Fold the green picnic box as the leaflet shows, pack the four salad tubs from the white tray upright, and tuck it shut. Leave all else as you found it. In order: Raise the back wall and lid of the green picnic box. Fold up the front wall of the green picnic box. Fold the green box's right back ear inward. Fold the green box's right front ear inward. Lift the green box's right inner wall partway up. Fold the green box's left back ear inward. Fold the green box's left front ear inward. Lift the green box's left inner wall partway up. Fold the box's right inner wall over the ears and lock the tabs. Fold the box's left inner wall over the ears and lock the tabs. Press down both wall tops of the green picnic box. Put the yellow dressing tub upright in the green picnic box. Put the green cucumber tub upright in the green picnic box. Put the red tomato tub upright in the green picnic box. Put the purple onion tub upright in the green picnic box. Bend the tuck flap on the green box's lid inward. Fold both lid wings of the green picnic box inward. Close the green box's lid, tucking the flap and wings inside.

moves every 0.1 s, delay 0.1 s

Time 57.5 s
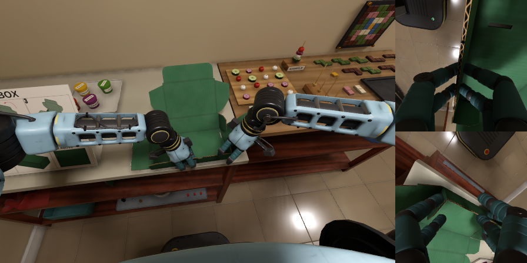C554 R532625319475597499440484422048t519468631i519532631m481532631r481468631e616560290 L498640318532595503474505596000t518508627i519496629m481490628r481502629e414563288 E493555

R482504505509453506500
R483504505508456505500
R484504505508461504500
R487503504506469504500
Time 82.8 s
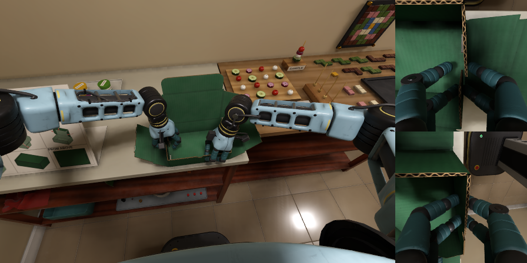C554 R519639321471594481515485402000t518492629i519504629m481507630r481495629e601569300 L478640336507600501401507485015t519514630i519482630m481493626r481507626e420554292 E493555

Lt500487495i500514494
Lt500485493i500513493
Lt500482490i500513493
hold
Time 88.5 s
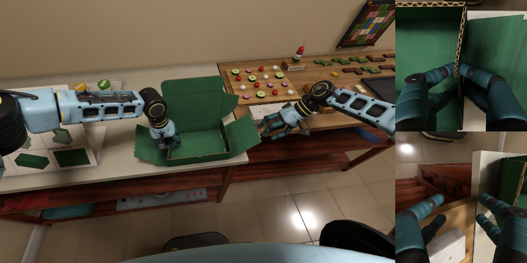C554 R575638349442581492420442488048t518467631i519532631m481532631r481468631e619564284 L478641336508600501401508485000t518501627i519488628m481494627r481506627e419554292 E493555

R474505496497500521500
R468502496498500520500
R462494494498500515500
R458486494499500510500
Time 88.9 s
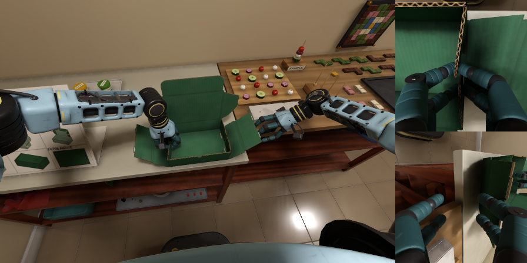C554 R566639347426566489435425490048t518467631i519532631m481532631r481468631e616569285 L478641336507600501401508485000t518501627i519488628m481494627r481506627e419554292 E493555

R457480493499500506500
R458480493
R459482494500500502500
R460484494
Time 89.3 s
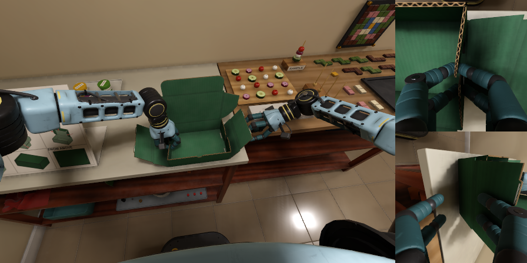C554 R552633345421560488440420491048t518467631i519532631m481532631r481468631e616570285 L478641336508600501401508485000t518501627i519488628m481494627r481506627e419554292 E493555

R461488495500500500500
R463492494500500498500 Lt501484491i499527484m499527481r499474483
R465496495500500495500i500501500
R469499495501500493500m500501500
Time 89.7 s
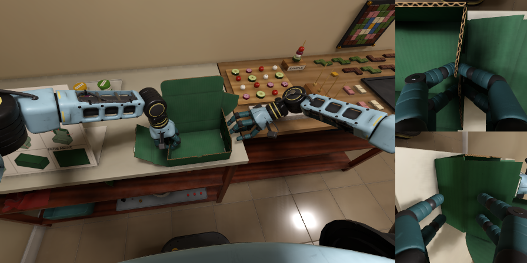C554 R539630343422561489440421491047t518467631i519531631m481531631r481468631e615569286 L478641336507600501401508485000t518501627i519488628m481494627r481506627e419554292 E493555

R475501496502500489500
R482501497502500485500i500502501m500503501e493488512
R488502498502499482500
R491503499502499481500m500504501
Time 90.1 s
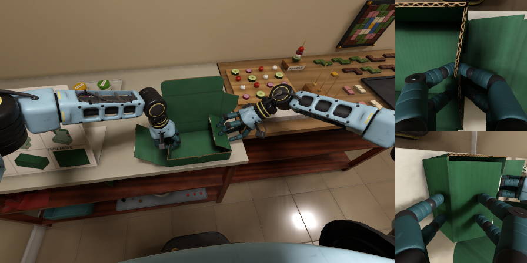C554 R532630342430571490430429490049t518467631i519532631m481531631r481468631e613567289 L478641336507600501401508485000t518501628i519488628m481494627r481506627e419554292 E493555

R493504499503500480500i500499500
R494504499503500480500
R495504499503500479500
R495504499503500479500
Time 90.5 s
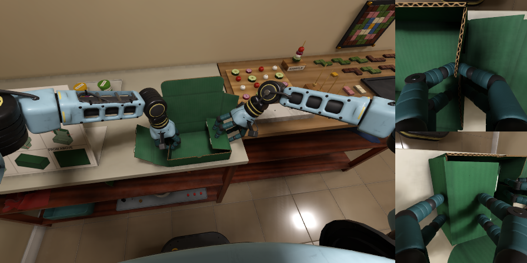C554 R530631342447584492416446488049t518468631i519532631m481533631r481468631e611563294 L478641336507600501401508485000t518501628i519488628m481494627r481506627e420554292 E493555

R495504499503500480500
R495504499503500480500m500500499
R496505500503500480500m500499500
R496505500503500480500
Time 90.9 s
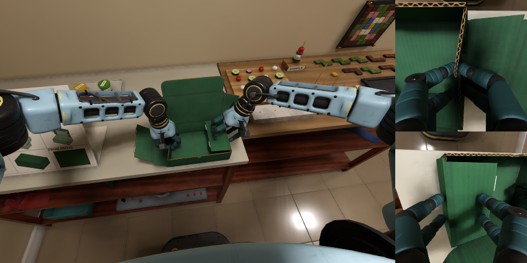C554 R529633342467594495407467486048t518468631i519532631m481534631r481468631e606560299 L478641336507600501401508485000t518501628i519488628m481494627r481506627e420554292 E493555

R496506500503500481500m500499500
R497507500503500482500m500499500
R497509500502500484500i500501500
R498510500502500487500m500499500
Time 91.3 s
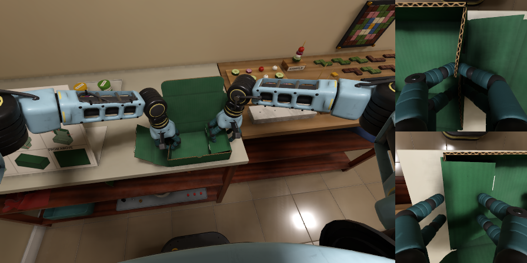C554 R529635342488599498402488486048t518468631i519531631m481533631r481468631e598558304 L478641336507600501401508485000t518501628i519488628m481494627r481506627e420554292 E493555

R498510500501500490500
R499510500501500493500
R499508500
R499505499m500501500
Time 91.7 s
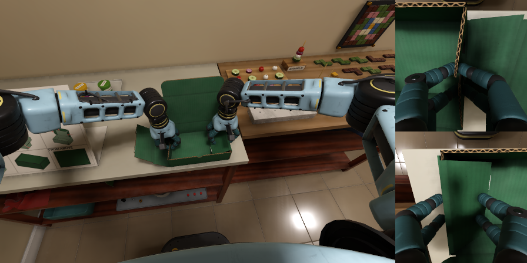C554 R528638342499600500401499485048t518468631i519532631m481531631r481468631e592558307 L478641336508600501401508485000t518501628i519488628m481494627r481506627e420554292 E493555

R499502499500500499500
hold
Lt501484490i499527485m499527481r499474482
R500501500m500501500
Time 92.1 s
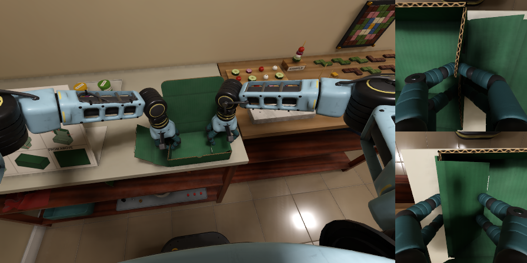C554 R528638342500600500401500485048t518468631i519532631m481532631r481468631e591558307 L478641336508600501401508485000t518501628i519488628m481494627r481506627e420554292 E493555

R501502500t501505500r500505500
R502503500
R503504500t500505500r500505500
R504504500t500500499r500505500
R505505500t500499500r500505500
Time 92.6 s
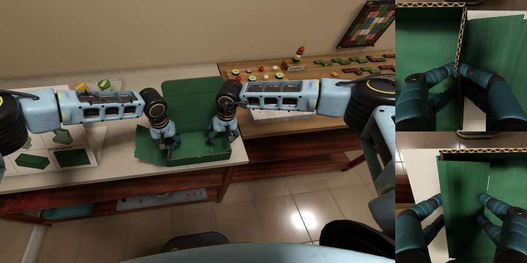C554 R529639342500600500401500485045t519471631i519533631m481532631r481471631e592558307 L478641336508600501401508485000t518501628i519488628m481494627r481506627e420554292 E493555

R506505500r500505500
R506505500r500505500
R506505500m500500501r500505500
R505504501i500499500r500505500
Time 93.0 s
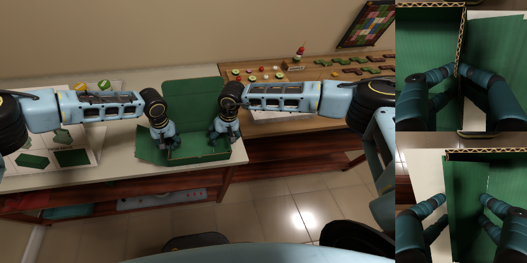C554 R530640342500600500401500485047t519470631i519534631m481534631r481477631e593559307 L478641336508600501401508485000t518501628i519488628m481494627r481506627e420554292 E493555

R505504501r500505500
R505504500i500499500r500505500
R505505500i500499500m500500499r500505500
R504504500i500499500r500505500
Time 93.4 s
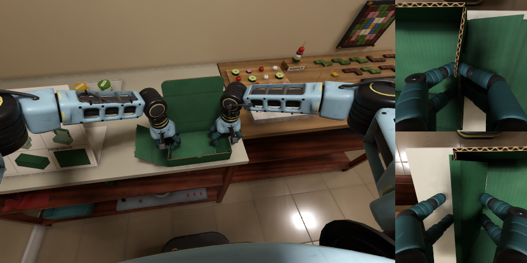C554 R532642342500600500401500485048t519470631i519534631m481535632r481482631e594559306 L478641336508600501401508485000t518501628i519488628m481494627r481506627e420554292 E493555

Rr500505500
Ri500499500r500505500 Li499527484m499527480r499474482
Ri500499500r500505500 Li499527484m499527480r499474482
Rr500505500 Li499527484m499527480r499474482
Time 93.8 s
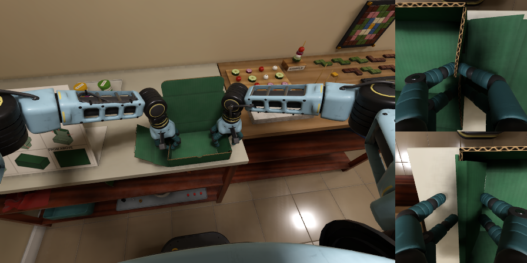C554 R533642342500600500401500485048t519470631i519535631m481535631r481488631e594560306 L478641336508600501401508485000t518501628i519488628m481494627r481506627e420554292 E493555

Rt500501500i500499500r500501500 Li499527485m499527481r499474483
Rt500511497i500484497m500484498r500514493 Li499527485m499527481r499474483
R500501500t500521494i500468491m500469492r500527484 Li499527485m499527481r499474483
Rt500526489i500459483m500459484r500535474 Li499527485m499527481r499474483
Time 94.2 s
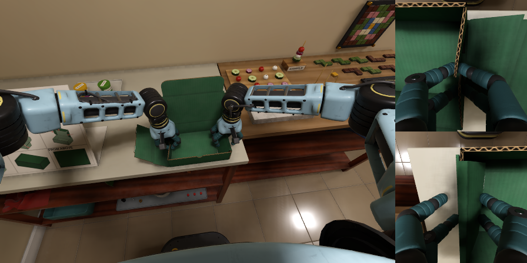C554 R533643342500600500401500486037t519477630i519530631m481530630r481492631e594560306 L478641336508600501401508485000t518501628i519488628m481494627r481506627e420554292 E493555

Rt500517493i500467486m500467486r500533476 Li499527485m499527481r499474483
Rt500507497 Li499527485m499527481r499474483
Rt500502500i500482492m500482492 Li499527485m499527481r499474482
Rt500499501i500486494m500486494r500526482 Li499527485m499527481r499474482
Rt500496502i500492497m500492497r500521487 Li499527485m499527481r499474482
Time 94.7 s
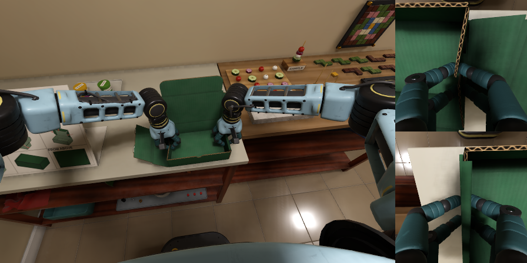C554 R533643342500600500401500486005t519494624i519514627m481515627r481496628e594560306 L478641336508600501401508485000t518501628i519488628m481494627r481506627e420554291 E493555

R498500499500499500500t500494503i500497499m500496499r500517490 Li499527485m499527481r499474483
Rt500492503m500497499r500515492 Li499527485m499527481r499474483
R498501499t500493503i500499500m500499500r500512494 Li499527485m499527481r499474482
R498503499i500501500m500500501r500511494 Li499527485m499527481r499474482
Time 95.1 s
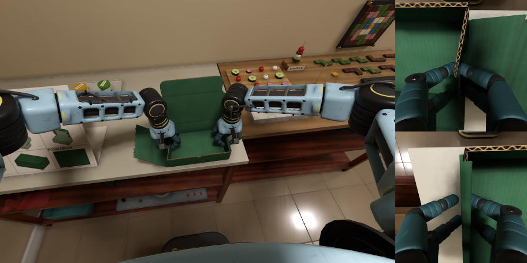C554 R533643342500600500401500486012t519488627i519516628m481517628r481496628e594560306 L478641336507600501401508485000t518501628i519488628m481494627r481506627e419554291 E493555

R498504499t500496501i500502500m500501500r500509495 Li499527485m499527481r499474482
Ri500502500m500502500r500509496 Li499527485m499527481r499474482
R497503499r500508496 Li499527485m499527481r499474482
Rt500499500m500501500r500507497 Li499527485m499527481r499474482
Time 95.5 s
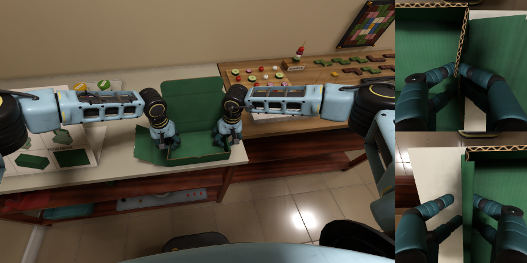C554 R534644342500600500401500486020t519482629i519518628m481519628r481496628e594560306 L478641336507600501401508485000t518501628i519488628m481494627r481506627e419554292 E493555

R499500500500500500500t500499500i500501500 L499500500500500500500i499527485m499527481r499474482
Li499527485m499527481r499474482
Li499527485m499527481r499474482
R498499499t500506499i500494499m500494499r500511496 Li499527485m499527481r499474483
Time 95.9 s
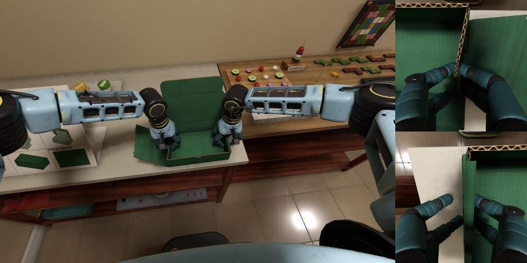C554 R534644342500600500401500487023t519481629i519520628m481520629r481497627e594560305 L478641336507600501401507485000t518501628i519488629m481494627r481506627e420554291 E493555

Rr500511497 Li499527484m499527481r499474482
Rt500505500 Li499527484m499527481r499474482
Rt500501500m500495499 L499501499i499527484m499527481r499474482
Ri500496499 Li499527485m499527481r499474482
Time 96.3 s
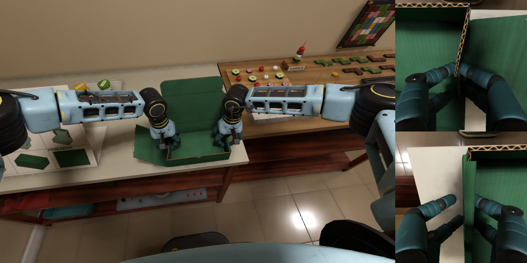C554 R534643342500600500401500487016t519486628i519519629m481519629r481498629e595560305 L478641336507600501401507485000t518501628i519488629m481494627r481507627e420554291 E493555

Lt501487493i498523488m499524485r499477486
R497500499m500496499 L498504498t501491495i498517492m499519489r498482490
R496500498 L497506497t501493497i498513495m498515492r498486493
R496502498500498500500 Lt501495497i498510496m498512493r498489494
R497505499i500496499 Lt501496498i498508497m498510495r498491496
R497507499 Lt501497499i498507498m498509496r498492497
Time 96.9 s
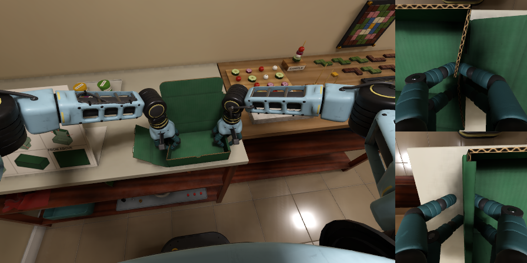C554 R533644342500600500401500487017t519486628i519519629m481520629r481498629e594560305 L478642336508600502401508485000t519502628i519487629m481493627r481507627e419554291 E493555

R497508499 L498505498i498506498m498509496r498493497
Rm500496499 Lt501498499i498506498m498508496r498494497
Li498506498m498507497r498494498
Li498506498m498507497r498495498
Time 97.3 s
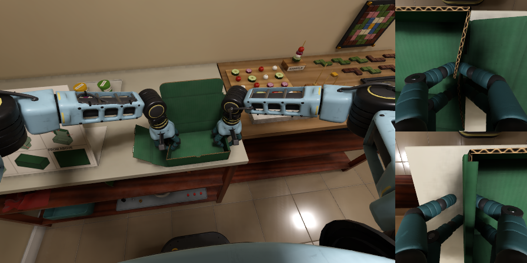C554 R533645343500600501401500486016t519486628i519519629m481519629r481498629e594561306 L477642336508600502401508485000t519502628i519487629m481493627r481507627e419554291 E493555

Li498505498m498507497r498495498
Li498505498m498506497r498495498
Li498505498m498506497r498495498
Li498505498m498506497r498495498
Lt500498500i498505499m498506498r498495499
Li498505499m498506498r498495499
Li498505498m498506498r498495498
Li498505498m498506498r498495498
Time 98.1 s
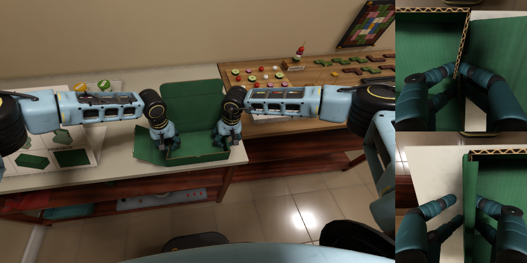C554 R533645343500600501401500486016t519486628i519519629m481519629r481498629e594561306 L477642336508600502401508485000t519502629i519486630m481493627r481508627e419554291 E493555

Li498505498m499506498r499495498
Li498505498m499506498r499495498
Li498505498m499506498r499495498
Li498505498m499506497r499495498
Li498505498m499506497r499496498
Li498505499m499506498r499496499
Li499505498m499506498r499495498
Li499505498m499505498r499495498
Li499506498m499505498r499495498
R498504499t500505498i500488496m500488496r500518490 Lt500499499i499503499m499503499r499497499
R498505499t500513494i500476489m500476489r500528480 L498502499t500499500i500501500m500501500r500499500
R499506499t500515492i500472485m500472485r500532475 L498501499t500502500i500498500m500498500r500502500
R499506499t500511495 L498499499t500504500i500496500m500496500r500504500
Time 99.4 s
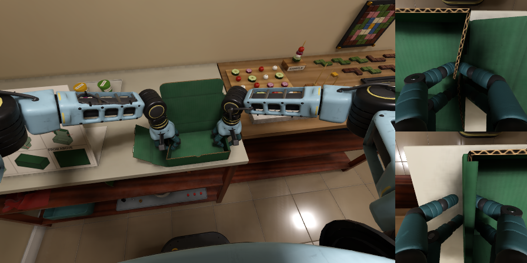C554 R533645343500600501401500486010t519491626i519517628m481517629r481498629e594561306 L478642336508600502401508485000t519502629i519486630m481492628r481508627e419555291 E493555

R500506499499499500500t500505498m500473486 L499497500t500515501i500490501m500489501r500511502
Ri500474486 L499495500t500526502i500479501m500476503r500525503
L499490500t500524502i500484501m500481503r500523503
L498481500i500492501r500515502
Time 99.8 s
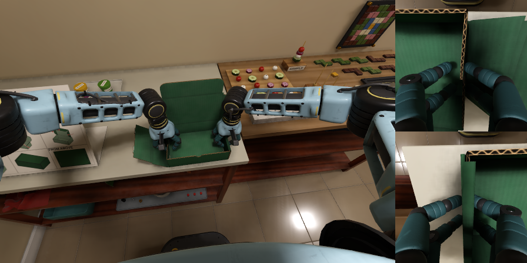C554 R533645343500600501401500487004t519496624i519516628m481516628r481498629e594561306 L477641336507600501401508485024t519516630i519476630m481482629r481518629e419554291 E493555

L497469500500500499500i500499500m500495501r500504501
L495457499500500497500m500497500e486478493
L491451496500501493500t500501500
L485450494501501488500
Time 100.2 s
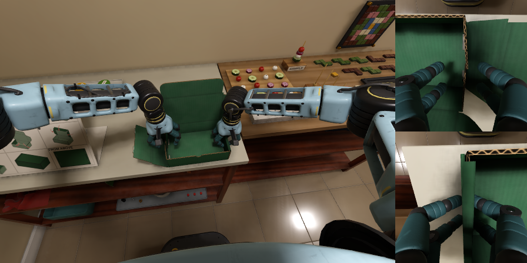C554 R533645343500600501401500487004t519496624i519516628m481517628r481498629e594561306 L477632336509600502402509485047t519531631i519468631m481469631r481532631e416550290 E493555

L476458491502501485500
L465472488502500484500
L452488485501500484500
L439500482501500484500e450512445
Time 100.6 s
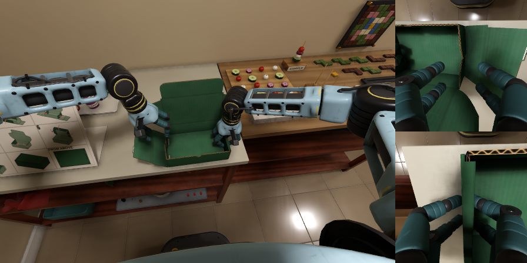C554 R533645343500600501401500487004t519496624i519516628m481517628r481498629e594561306 L470618333523597504404524487047t519532631i519468631m481468631r481532631e403545281 E493555

L430507479501500484500r500501500e454513439
L429510479502500485500
L437516481501500487500
L451524486501500489500
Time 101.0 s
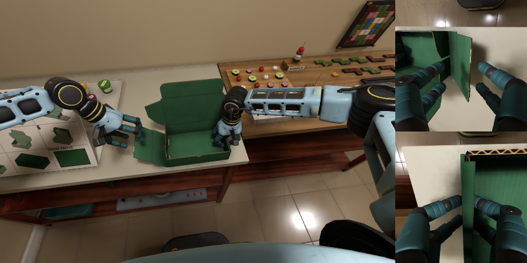C554 R534645343500600501401500487004t519496624i519516628m481516628r481498629e594561306 L449618327541591506410542487047t519532631i519468631m481468631r481532631e387550261 E493555

Ri500475487 L467534490501500491500
Rt500506497 L482544495501500493500
L492545497
L498537499500500498500
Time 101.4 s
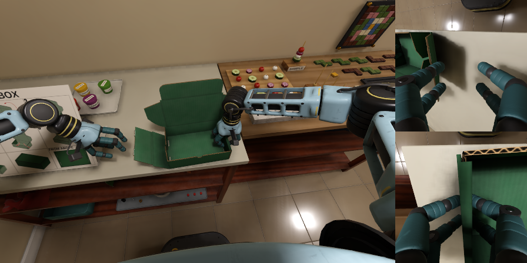C554 R534645343500600501401500486004t519495624i519515628m481517628r481498629e594561306 L436628323552585507416553488047t519532631i519468631m481468631r481532631e383555251 E493555

L500524500500500499500
hold
hold
L501501499
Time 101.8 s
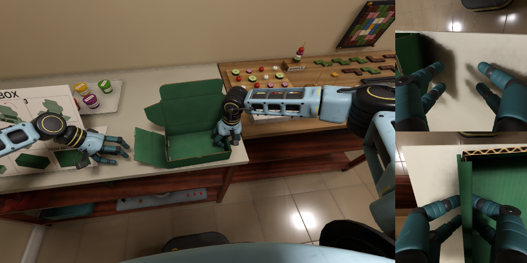C554 R534645343500600501401500486004t519495624i519515628m481517628r481498629e594561306 L435638323554584507417555488047t519532631i519468631m481468631r481532631e384559253 E493555

hold
hold
hold
hold
Ri500476487
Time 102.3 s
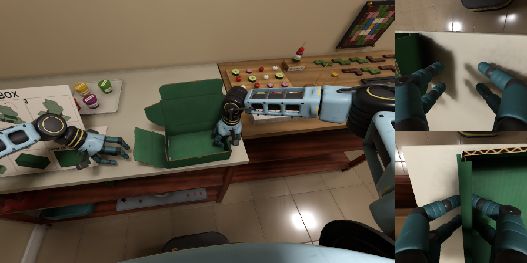C554 R534645343500600501401500486004t519495624i519515628m481517628r481498629e594561306 L435639322554584507417554488047t519532631i519468631m481468631r481532631e384559253 E493555

hold
L502500500
Rm500473485
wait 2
L503500499501499497500
L506501497501499493500
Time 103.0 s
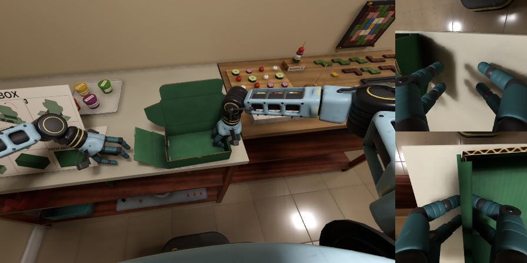C554 R534645343500600501401500486004t519495624i519515628m481517628r481498629e594561306 L435639322554584507417554488047t519532631i519468631m481468631r481532631e384559253 E493555

L511504494502498487500
L516505494503497481500
L524504496504497479500e501512497
L531501500504497480500
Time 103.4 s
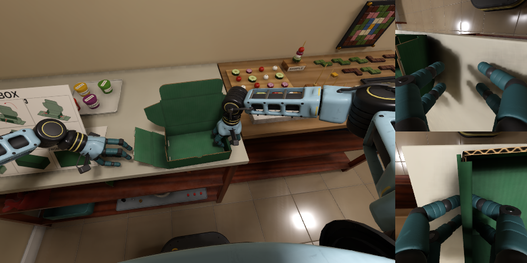C554 R534645343500600501401500486004t519495624i519515628m481517628r481498629e594561306 L439640321564576510425565488047t519532631i519468631m481468631r481532631e383561251 E493555

L537494506503498485500
L540486510502499490500
L541481513501500494500
L541480514500500496500
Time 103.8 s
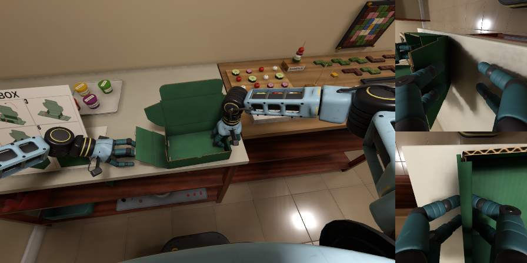C554 R534645343500600501401500486004t519495624i519515628m481517628r481498629e594561306 L450638322577562514439578489047t519532631i519468631m481468631r481532631e385565253 E493555

L539482515
Ri500476488 L538484516e511496524
L536488515
L535493513500500502500
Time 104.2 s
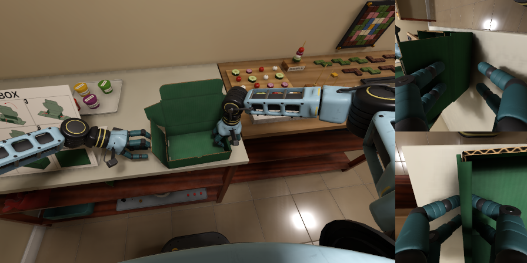C554 R534645343500600501401500486004t519495624i519515628m481517628r481498629e594561306 L463632328579560514441580489047t519532631i519468631m481468631r481532631e388565259 E493555

L533496511500500505500m500499501
L531498509499500507500i500499500
L525500507498500511500
L518501504498500515500m500496501
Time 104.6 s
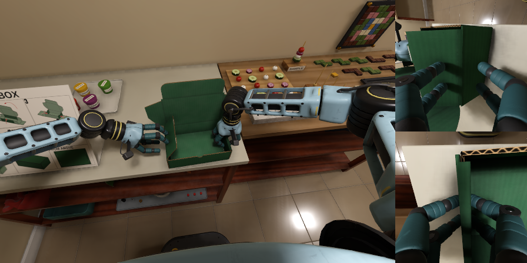C554 R534645343500600501401500486004t519495624i519515628m481517628r481498629e594561306 L474630332576563514438578489047t519532631i519469631m481471631r481532631e392563268 E493555

L512502502497500518500e517470525
L508503502497500519500m500496500e521467527
L506503501496500520500
L505503501496500520500
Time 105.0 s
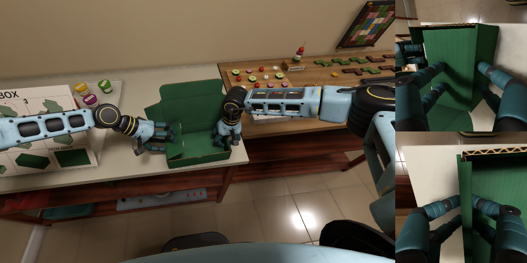C554 R534645343500600501401500486004t519495624i519515628m481517628r481498629e594561306 L479630333564576512426565486048t519532631i519468631m481468631r481532631e398555276 E493555

L505504501496500520500
L505504501497500520500
L505505501497500521500
L504505501497500521500i500500501m500501500e531488519
